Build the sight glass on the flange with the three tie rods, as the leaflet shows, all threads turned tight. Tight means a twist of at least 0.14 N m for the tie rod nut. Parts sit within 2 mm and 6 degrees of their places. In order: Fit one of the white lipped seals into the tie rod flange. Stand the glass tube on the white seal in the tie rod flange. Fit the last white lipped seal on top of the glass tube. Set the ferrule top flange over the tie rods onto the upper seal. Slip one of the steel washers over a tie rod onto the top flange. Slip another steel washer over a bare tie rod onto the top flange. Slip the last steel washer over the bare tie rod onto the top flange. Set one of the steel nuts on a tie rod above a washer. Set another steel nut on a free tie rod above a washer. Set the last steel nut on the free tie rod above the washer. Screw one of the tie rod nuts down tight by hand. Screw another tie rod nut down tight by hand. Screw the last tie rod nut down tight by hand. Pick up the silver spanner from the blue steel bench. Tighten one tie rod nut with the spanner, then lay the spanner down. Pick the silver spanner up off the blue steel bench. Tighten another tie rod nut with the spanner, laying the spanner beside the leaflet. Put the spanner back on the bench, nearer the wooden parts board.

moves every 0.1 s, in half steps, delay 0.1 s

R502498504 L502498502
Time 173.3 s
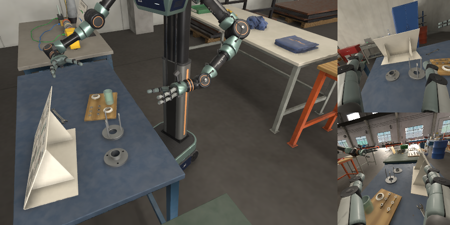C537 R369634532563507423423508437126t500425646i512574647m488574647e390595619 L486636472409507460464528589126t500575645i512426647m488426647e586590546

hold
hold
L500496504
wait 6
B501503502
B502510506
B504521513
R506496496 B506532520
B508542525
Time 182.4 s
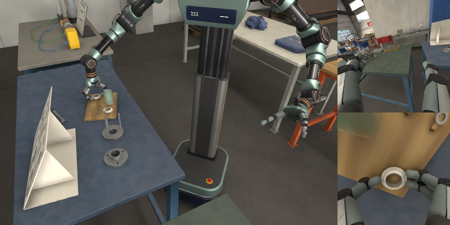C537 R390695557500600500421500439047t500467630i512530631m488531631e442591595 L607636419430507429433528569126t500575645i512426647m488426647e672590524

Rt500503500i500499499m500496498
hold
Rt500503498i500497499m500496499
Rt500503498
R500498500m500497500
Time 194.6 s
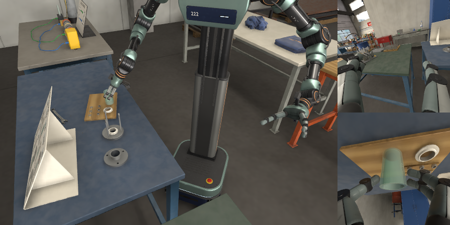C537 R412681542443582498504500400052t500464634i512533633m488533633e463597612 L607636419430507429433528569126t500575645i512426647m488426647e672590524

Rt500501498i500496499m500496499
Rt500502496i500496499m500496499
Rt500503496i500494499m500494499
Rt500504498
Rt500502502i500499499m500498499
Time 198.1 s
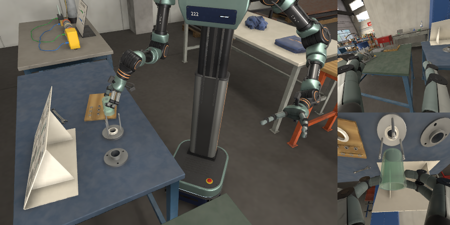C537 R430651477446582478537500407043t500468631i512528630m488527631e487620563 L607636419430507429433528569126t500575645i512426647m488426647e672590524

R498518504503502492500
R498534504
R498548504
R500556502
R502558502
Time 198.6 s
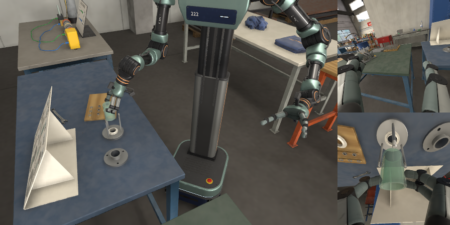C537 R429658477449584480536500407043t500468631i512528630m488527631e486620563 L607636419430507429433528569126t500575645i512426647m488426647e672590524

R502560502
R500558504
R500548504
R500536502
R500518502
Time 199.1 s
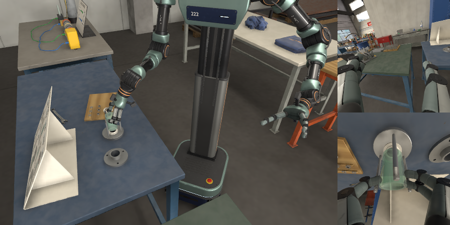C537 R430675477449584480536500407043t500468631i512528630m488527631e488620563 L607636419430507429433528569126t500575645i512426647m488426647e672590524

R500510502
R500504502
R500502502500500498500
hold
hold
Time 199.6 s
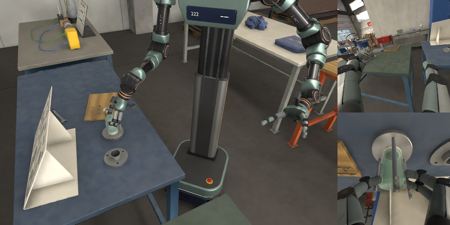C537 R430678477450584480536500407043t500468631i512528630m488527631e488620562 L607636419430507429433528569126t500575645i512426647m488426647e672590524

hold
hold
hold
R500498504
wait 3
R500500502
R500502500
R500504500
R500504502
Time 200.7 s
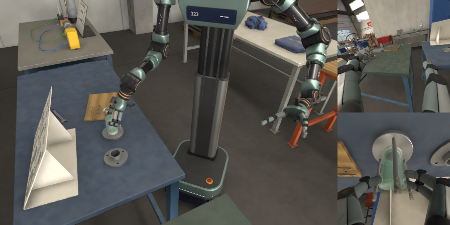C537 R430678477450584480536500407043t500468631i512528630m488527631e488620562 L607636419430507429433528569126t500575645i512426647m488426647e672590524

R500506502
R500506502
hold
hold
Rt500505498i500496499m500496499
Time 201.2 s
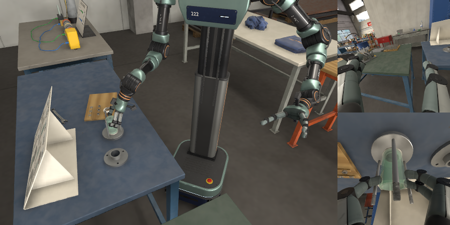C537 R430679477450584480536499407043t500468631i512528630m488527631e488620562 L607636419430507429433528569126t500575645i512426647m488426647e672590524

Rt500500501i500499500m500499500
Rt500499502i500502500m500501500
Rt500498503i500503500m500503500
Rt500497506i500504501m500504500
Ri500507505m500508505
Rt500497504
R500498502t500501498m500504504
Rt500501497
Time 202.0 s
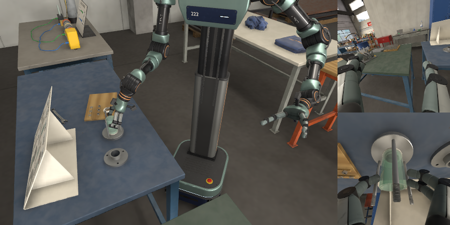C537 R430680477450584480536499407055t500463637i512535635m488535635e488620562 L607636419430507429433528569126t500575645i512426647m488426647e672590524

hold
R504490504
R513474509t500499500
R523460512
R529452514
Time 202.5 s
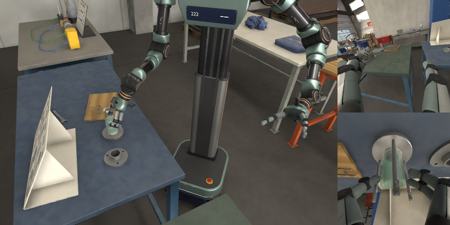C537 R431677478450584480536499407055t500464635i512536636m488536636e489620563 L607636419430507429433528569126t500575645i512426647m488426647e672590524

R529442518500500498500
R526434524500502494500
R507448543501508484500
R477486571502518468500
R454516593503526456500
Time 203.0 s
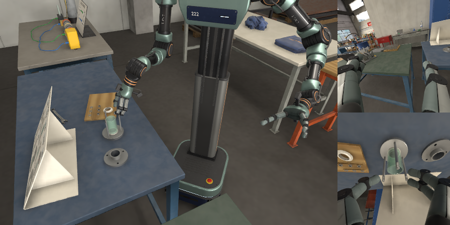C537 R438663484454587481534498406056t500463635i512536636m488536636e491620569 L607636419430507429433528569126t500575645i512426647m488426647e672590524

R440534608505534454500
R434544616507542454500
R434554612507548458500
R435562604508548464500
R449568575506538474500
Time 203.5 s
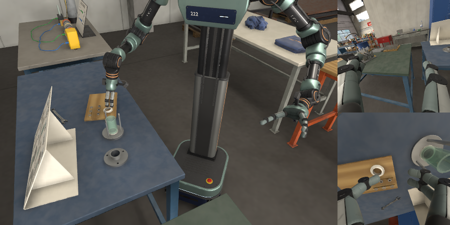C537 R425671508484598494504494400056t500463635i512536636m488536636e456605589 L606636419430507429434528569126t500575645i512426647m488426647e672590524

R467568546503526484500
R482552523503514492500
R495530510
R500512504
R500504502
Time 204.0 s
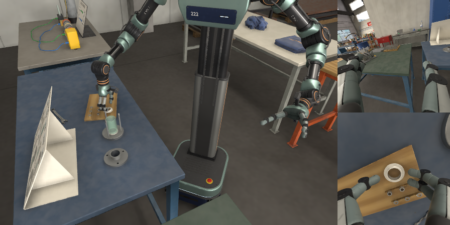C537 R416688522500600500478500402056t500463635i512536636m488536636e452603588 L607636419430507429433528569126t500575645i512426647m488426647e672590524

hold
hold
R500506502
R498512502
R498516500
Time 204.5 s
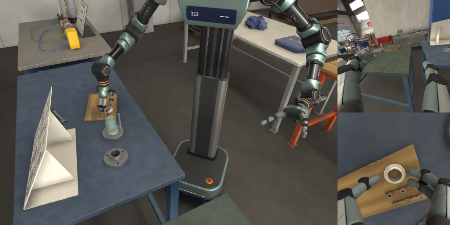C537 R416690523500600500478500402056t500463635i512536636m488536636e453604587 L607636419430507429433528569126t500575645i512426647m488426647e672590524

R500516500
R502514502
R502512502
hold
R500502502
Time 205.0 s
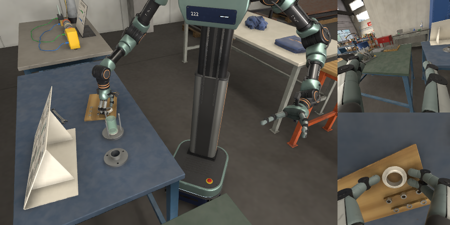C537 R416693522500600500478500402056t500463635i512536636m488536636e455605585 L607636419430507429433528569126t500575645i512426647m488426647e672590524

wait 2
Rt500505495i500495495m500495495
R500504502
Ri500495496m500495496
R500502502i500496498m500496498
R500502502t500497503i500495499m500501500
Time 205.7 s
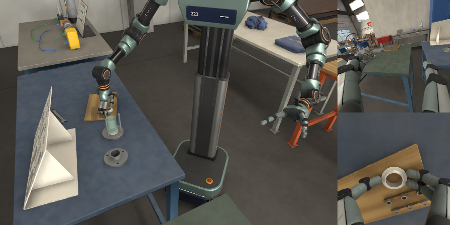C537 R416694522500600500478500402047t500467631i512532631m488532632e455606585 L607636419430507429433528569126t500575645i512426647m488426647e672590524

R500502502t500496504i500495500
Rt500500502i500499500m500498499
Rt500504500m500496499
hold
Rt500505497i500498499m500496499
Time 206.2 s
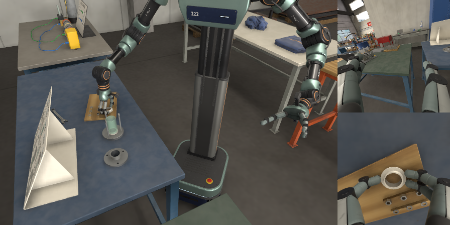C537 R416695522500600500478500402047t500466632i512528631m488531631e455606584 L607636419430507429433528569126t500575645i512426647m488426647e672590524

Rt500504498
R502498502
R502492502t500503499m500497500
R500486502
R500480500
R502464496500502500500
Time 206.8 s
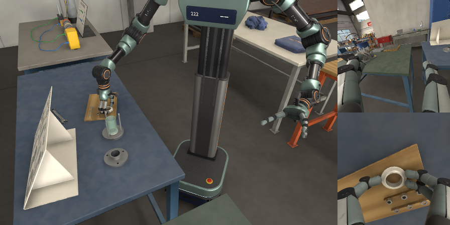C537 R416694523500600500478500402044t500468631i512529630m488529630e455605585 L607636419430507429433528569126t500575645i512426647m488426647e672590524

R505450488500506500500
R513432461498518498500
R523420431496532496500
R530418410496544496500
R535424400498548496500
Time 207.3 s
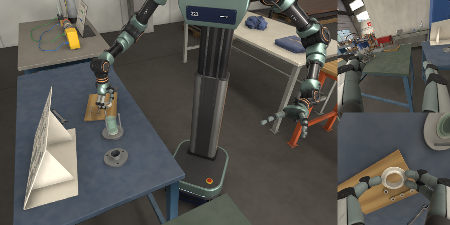C537 R418681516501600499469499405044t500468630i512529630m488529631e451603585 L607636419430507429433528569126t500575645i512426647m488426647e672590524

R538430390498552496500
R540440388496554496500
R539464394498554496500
R536486408498548496500
R522504445498530498500
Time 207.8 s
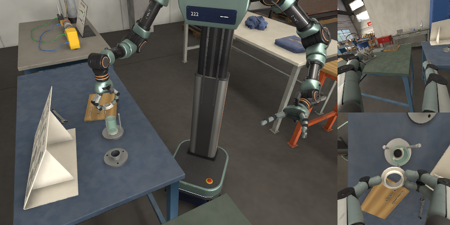C537 R427663488503600495429499429044t500468630i512529630m488529631e458610561 L607636419430507429433528569126t500575645i512426647m488426647e672590524

R507512482
R500510502
R500506506
hold
hold
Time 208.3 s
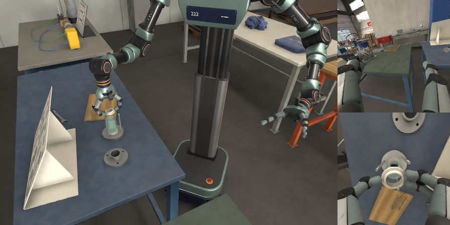C537 R431665478503600494418500443044t500468630i512529630m488529631e462611553 L607636419430507429433528569126t500575645i512426647m488426647e672590524

R500498500
hold
hold
R500504502
R498510502
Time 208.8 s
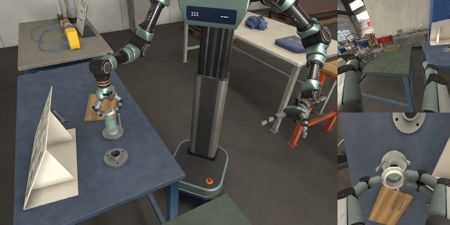C537 R431665478503600494418500443044t500468630i512529630m488529631e462611553 L607636419430507429433528569126t500575645i512426647m488426647e672590524

R498510500
R500508500
R502510500
R502510502
R500508502
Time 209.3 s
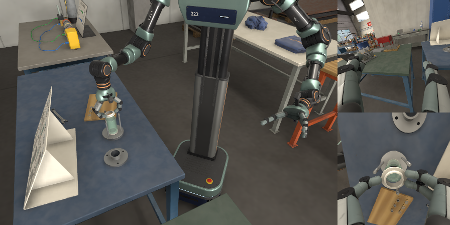C537 R431668477503600494418500443044t500468630i512529630m488529631e463611553 L607636419430507429433528569126t500575645i512426647m488426647e672590524

R500508502
R500508502
R500508502
R500508502
R502508502
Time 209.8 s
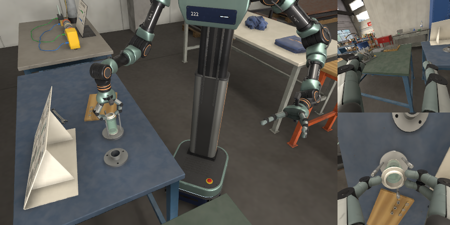C537 R431670477503600494418500443044t500468630i512529630m488529631e464611552 L607636419430507429433528569126t500575645i512426647m488426647e672590524

hold
R500502502
R500502502
R500502500
hold
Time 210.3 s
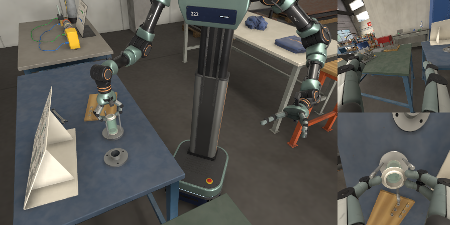C537 R431672477503600494418499443044t500468630i512529630m488529631e464612552 L607636419430507429433528569126t500575645i512426647m488426647e672590524

hold
hold
R500500502
R500502502
R500504502500500498500
R500504502
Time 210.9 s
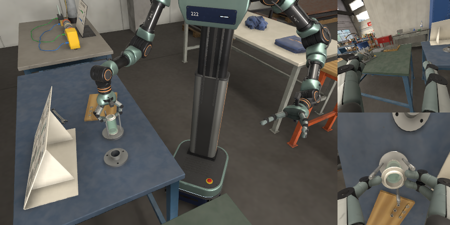C537 R431673477503600494418500443044t500468630i512529630m488529631e464612552 L607636419430507429433528569126t500575645i512426647m488426647e672590524

R500504502
hold
R502502502
hold
R500502502
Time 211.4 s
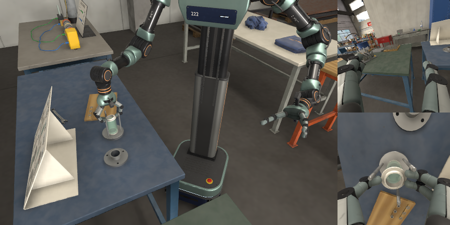C537 R431674477504600494418500443044t500468630i512529630m488529631e464611551 L607636419430507429433528569126t500575645i512426647m488426647e672590524

hold
Rt500502499i500499501
R500500502t500501500i500499500m500499500
R500498502t500499501i500501500m500501500
R500496502t500498503i500502500m500502500
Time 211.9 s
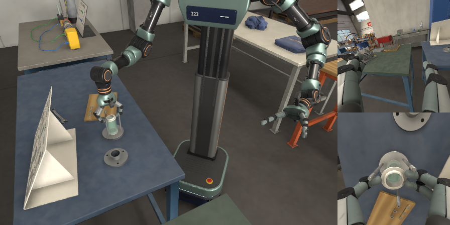C537 R431674477504600494418500443044t500468630i512529631m488529631e464611552 L607636419430507429433528569126t500575645i512426647m488426647e672590524

Rt500496505i500504501m500504501
R500496502t500498504i500504502m500504502
R500492502
R502476502t500500501
R502460500500498502500
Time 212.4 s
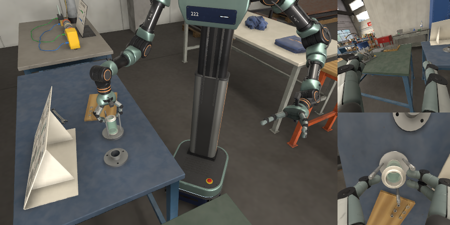C537 R431673477504600494418500443051t500465635i512533632m488533632e464611552 L607636419430507429433528569126t500575645i512426647m488426647e672590524

R501446490496486506500t500500499
R502442476491466511500t500501497
R505462456486436523500i500502503m500502503
R512492441484412535500t500499500
R518514435487402543500i500502502
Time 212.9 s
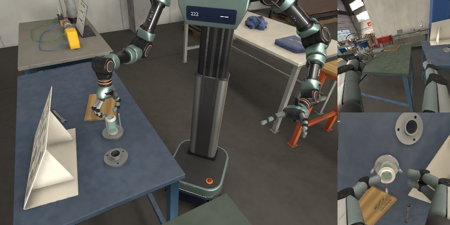C537 R432662470495599486443486419052t500466633i512534634m488535634e465612551 L607636419430507429433528569126t500575645i512426647m488426647e672590524

R522524435491402547500
R528534438497402550500
R534542440500404552500
R540548441502404554500
R544556443504408554500
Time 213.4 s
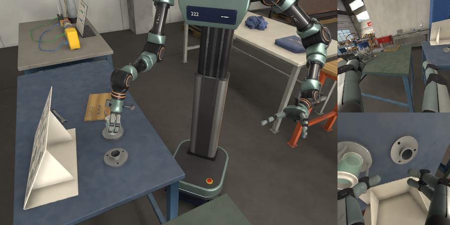C537 R439670451473590466538478410054t500464634i512535635m488535635e482616546 L607636419430507429433528569126t500575645i512426647m488426647e672590524

R540564449505426546500
R529568456504444536500
R512548473501470518500
R499526488500490506500
R492510497
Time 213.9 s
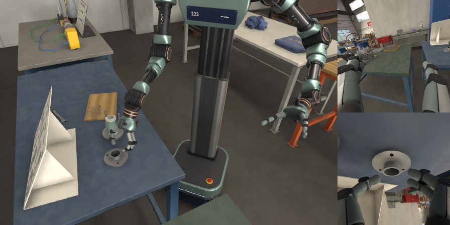C537 R446685439467582454581500442054t500464634i512535635m488535635e491615539 L607637419430507429433528569126t500575645i512426647m488426647e672590524

R496504502
hold
hold
hold
hold
R494506500t500498503i500504505m500504505
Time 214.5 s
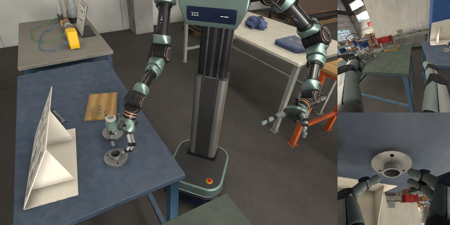C537 R445686439466582454581500441054t500464634i512535635m488535635e490615538 L607636419430507429433528569126t500575645i512426647m488426647e672590524

R488512497t500496505
R486514495t500496504
R488516493t500498502i500500501m500500501
R490516493
R492512493
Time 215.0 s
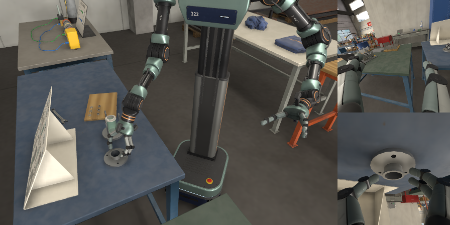C537 R443689438466582454581500441063t500460639i512540640m488539640e488613535 L607636419430507429433528569126t500575645i512426647m488426647e672590524

R496508498
hold
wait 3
R498500504i500500501
R498502504
hold
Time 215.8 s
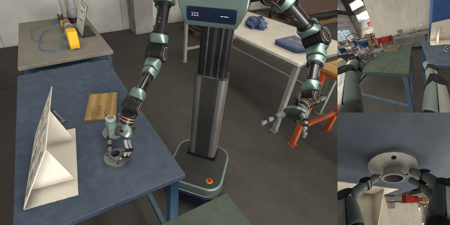C537 R442691436467582453581500441062t500460639i512539640m488539640e487612532 L607636419430507429433528569126t500575645i512426647m488426647e672590524

hold
hold
R498504502t500504495i500495494m500495494
Rt500505493i500495493m500495493
R496506502i500495493m500496493
R496502498i500496495m500496495
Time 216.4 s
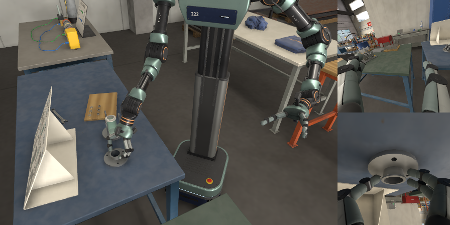C537 R442692436467582454581500441053t500464634i512534634m488534635e486611532 L607636419430507429433528569126t500575645i512426647m488426647e672590524

Rt500501498i500496497m500496497
R498500500i500495498m500495498
Rt500502497
R498502500t500503499i500495500m500499500
R498502502t500504499i500495500
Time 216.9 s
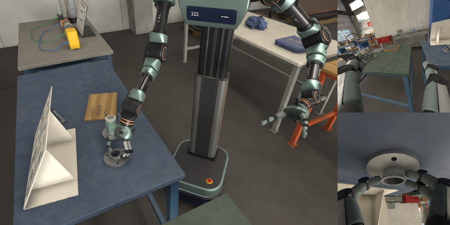C537 R442693436466582454581500441046t500466630i512529631m488530631e486611530 L607636419430507429433528569126t500575645i512426647m488426647e672590524

Rt500499502i500495500
Rt500499501i500499500
Rt500507498i500494498m500493498
Rt500517493i500489495m500486495
R498494502t500522490i500484492m500482492
R498490504
R498482504t500521489i500481492m500482493
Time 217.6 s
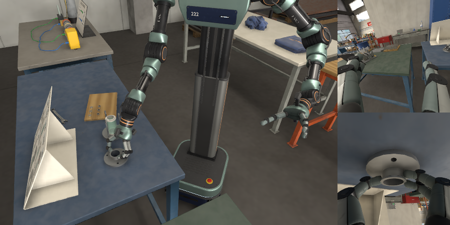C537 R442693435467582454581500441040t500469630i512525630m488528630e485610530 L607636419430507429433528569126t500575645i512426647m488426647e672590524

R500476502m500482494
R498462502m500483495
R496446506498502500500
R489422521500510500500
R481402537502518500500
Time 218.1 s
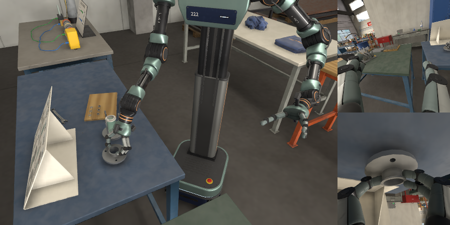C537 R441688436467582454581500441038t500471630i512524631m488527630e487613534 L607636419430507429433528569126t500575645i512426647m488426647e672590524

R472398552502524500500
R467398566502528500500
R469408578502534500500
R470420588502540500500
R475440605500544502500
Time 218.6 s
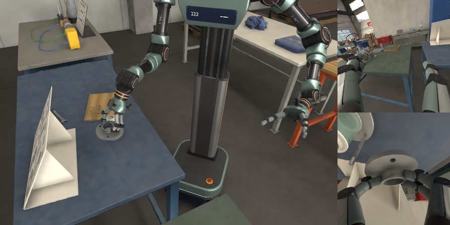C537 R435664448459583462568500427038t500471630i512524631m488527631e488617546 L607636419430507429433528569126t500575645i512426647m488426647e672590524

R482464611498546502500
R489500599498540502500
R495526576498532502500
R497532542500518502500
R499520514
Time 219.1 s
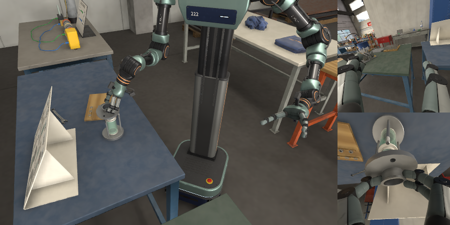C537 R430658476447582480534499406038t500471630i512524631m488527631e488620561 L607636419430507429433528569126t500575645i512426647m488426647e672590524

R502508502
R502500502
hold
hold
hold
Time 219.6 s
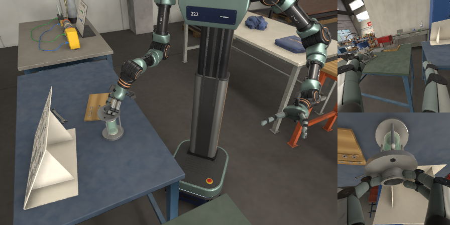C537 R430661477446582482532500405038t500471630i512524631m488527631e489620562 L607636419430507429433528569126t500575645i512426647m488426647e672590524

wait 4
R502494502
hold
hold
hold
R504496502494500500500
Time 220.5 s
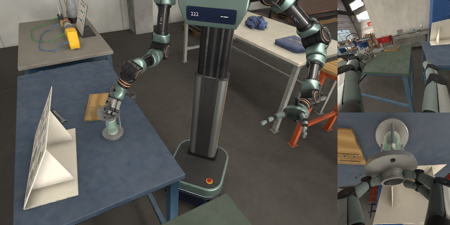C537 R430661477446582482532500405038t500471630i512524631m488527631e489620562 L607636419430507429433528569126t500575645i512426647m488426647e672590524

R504496504488500499500
R504498506486500499500
R504498504486498499500
R506500504490498499500
R504498502494500500500
